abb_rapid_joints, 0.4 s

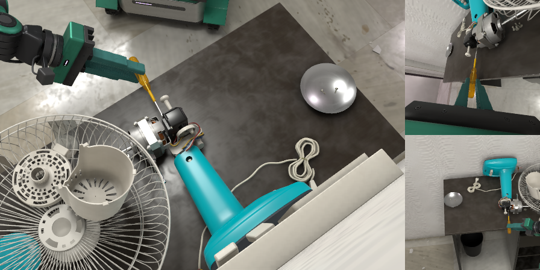R joints 21 69 37 62 -44 61 9, 975 148 37, -17 81 -56, 37 -48 -80, 17. Camera 1404 372 901, -34 -6 -94, -17 98 0
MoveAbsJ [21.2,68.8,37.1,62.1,-44.2,61.5,9.2], vmax, fine, tool0;
g_MoveTo 17.1;

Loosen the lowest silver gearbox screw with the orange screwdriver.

MoveAbsJ [26.7,90.2,64.5,51.3,-36.4,78.0,13.5], vmax, fine, tool0;
g_MoveTo 8.3;
